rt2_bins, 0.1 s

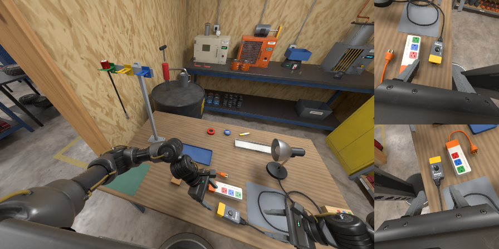R 273 -278 137, 15 59 -79, 97 -23 1, 60. L 333 -65 136, -16 -63 -76, -97 24 0, 81. Base. Camera 132 13 733, 73 11 -68, 16 -99 0

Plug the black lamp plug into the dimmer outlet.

0 128 128 128 128 128 128 115 128 128 128 128 128 128 66 128 128 128
